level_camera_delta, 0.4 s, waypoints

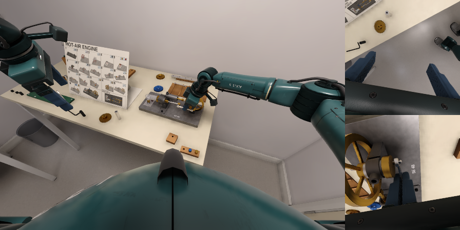R 64 481 451, -33 94 13, -34 1 -94, 3. L -308 246 287, 1 99 17, 49 15 -86, 95. Base. Head 0 50. Camera 560, 0 77 64, 100 0 0

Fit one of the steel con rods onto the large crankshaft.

R500500502500505500497 L500500500 B500500500
